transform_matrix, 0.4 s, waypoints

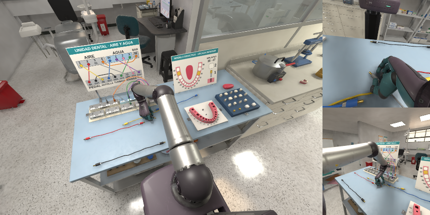R 555 4 827, -16 -42 -89, -93 36 0, 9, tips 17 30 106, 18 64 108, 6 44 74, -10 40 66, -22 39 59. Base. Camera 16 128 1604, 60 -21 -77, -33 -94 0
matrix: -0.318 -0.934 -0.162 0.555 -0.833 0.357 -0.422 0.004 0.452 0.000 -0.892 0.827; gripper: 0.009; thumb: 0.017 0.030 0.106; index: 0.018 0.064 0.108; middle: 0.006 0.044 0.074; ring: -0.010 0.040 0.066; little: -0.022 0.039 0.059
base: 0.000 0.000 0.000

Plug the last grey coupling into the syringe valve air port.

matrix: -0.314 -0.936 -0.158 0.556 -0.834 0.352 -0.425 0.000 0.453 -0.001 -0.891 0.814; gripper: 0.010; thumb: 0.018 0.030 0.107; index: 0.018 0.065 0.108; middle: 0.006 0.044 0.075; ring: -0.010 0.040 0.067; little: -0.021 0.039 0.060
